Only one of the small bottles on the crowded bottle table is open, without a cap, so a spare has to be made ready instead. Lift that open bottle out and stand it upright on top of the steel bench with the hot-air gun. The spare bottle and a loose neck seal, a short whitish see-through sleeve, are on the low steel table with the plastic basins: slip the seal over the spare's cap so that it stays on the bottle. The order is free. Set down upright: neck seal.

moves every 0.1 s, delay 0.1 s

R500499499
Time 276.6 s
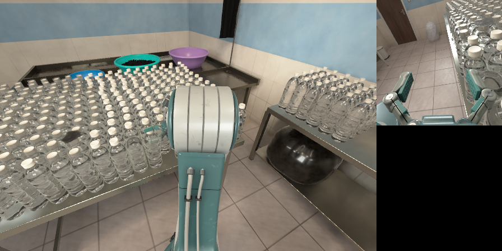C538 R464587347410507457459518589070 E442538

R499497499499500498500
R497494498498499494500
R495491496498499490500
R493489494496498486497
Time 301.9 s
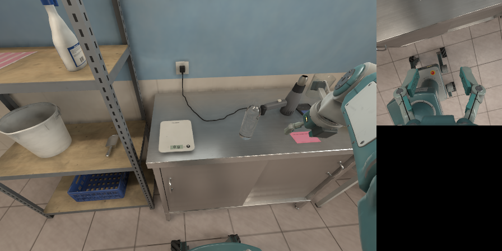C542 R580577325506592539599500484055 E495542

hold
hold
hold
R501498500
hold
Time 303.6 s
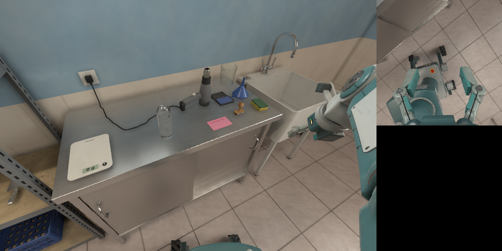C542 R581576323506592538599500484055 E495542

B489455449
B491464459
B494475471
B497486484
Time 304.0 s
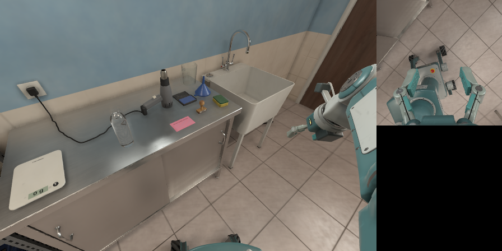C542 R580577323506592538599501484055 E495542

B500494492
B504491490
B508481479
B512467465
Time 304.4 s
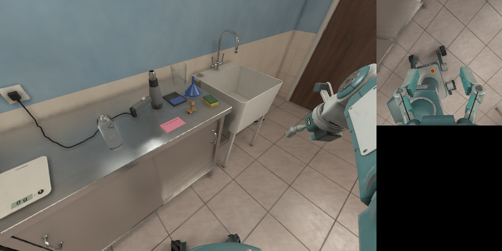C542 R580576323506592538599500484055 E495542

B515456454
B518448444
B519443437
B519440432
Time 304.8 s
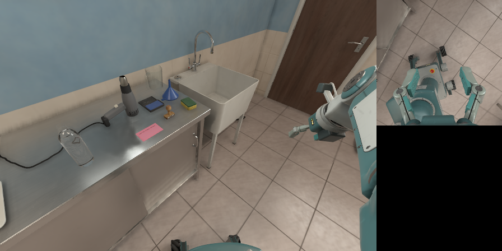C542 R582576323506592538599500483055 E495542

B520438428
B520439429
B519441432
B518445437
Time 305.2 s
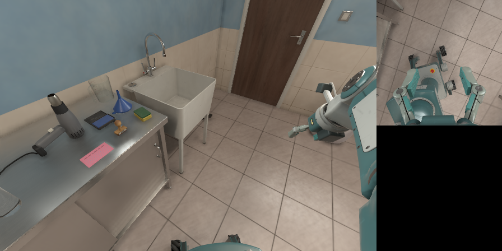C542 R581576323506592538599500484055 E495542

B516451443
B514460453
B511470464
B507480476
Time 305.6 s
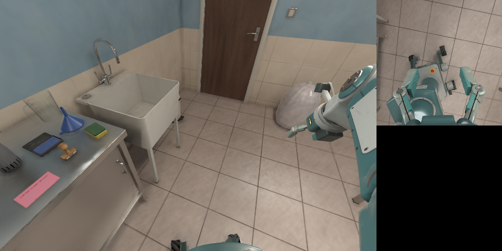C542 R580577323506592538599501484055 E495542

B504491489
B504496493
B511493486
B521484473
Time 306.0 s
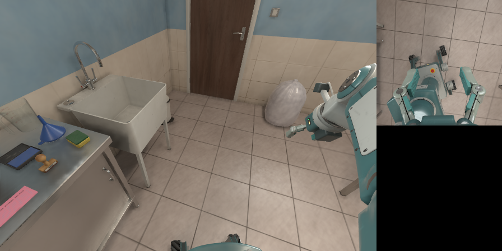C542 R580576323506592538599500484055 E495542

B531475460
B538468450
B544464442
R503500500500500500500 B548461435
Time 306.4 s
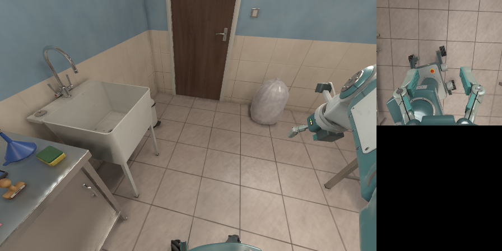C542 R582576323507592538599500484055 E495542

R501499500 B550459431
B551459429
B550460430
B548461433
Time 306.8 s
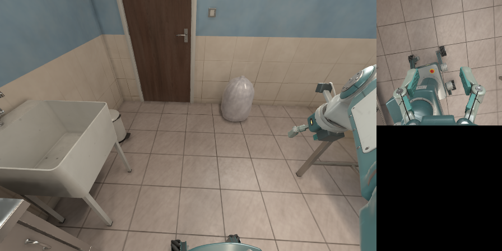C542 R581576323506592538599500484055 E495542

B544464438
B538469447
B531475457
B523482468
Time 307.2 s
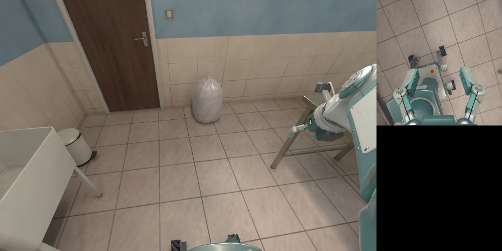C542 R581576323506592538599500484055 E495542

B514490480
B506497491
B507500492
B517500483
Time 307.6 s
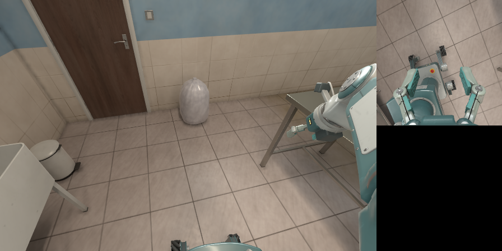C542 R580577323506592538599500484055 E495542

B530497469
B541495458
B550493448
B557493441
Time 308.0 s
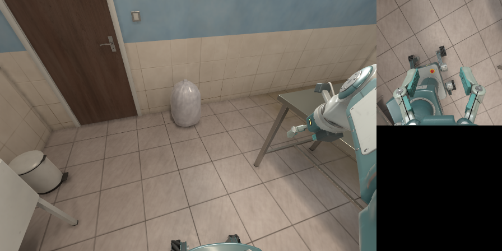C542 R581576323507592538599500484055 E495542

B562493434
B565493431
B565492430
B564492431
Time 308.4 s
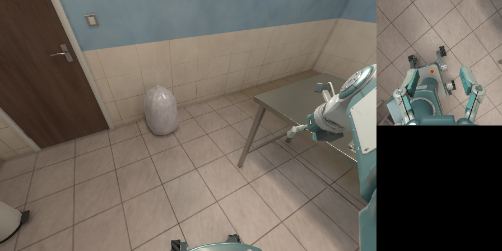C542 R581576323507592538599500484055 E495542

B559493437
B554494442
B546495451
B537496460
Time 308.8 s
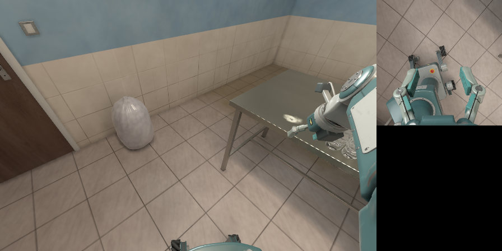C542 R581576323506592538599500484055 E495542

B526498472
B514499484
hold
hold
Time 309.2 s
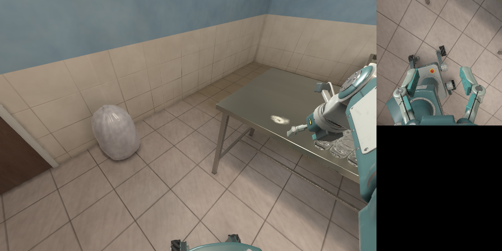C542 R581576323506592538599500484055 E495542

hold
hold
hold
hold
B502501500
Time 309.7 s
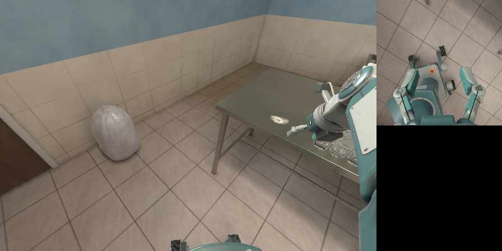C542 R581576323507592538599500484055 E495542

B506502500
B512504499
B518507499
B523509498
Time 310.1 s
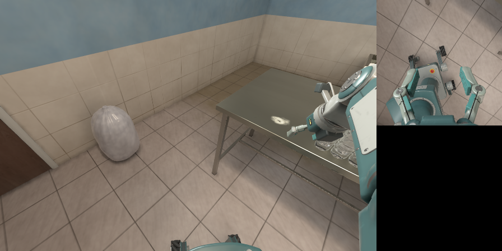C542 R580576323506592538599500484055 E495542

B528510498
B533512498
B537513498
B541515498
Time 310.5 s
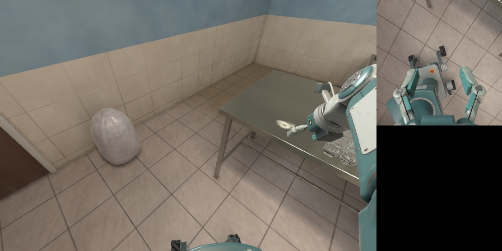C542 R580576323506592538599500484055 E495542

B545516498
B550518497
B554519497
B556520497
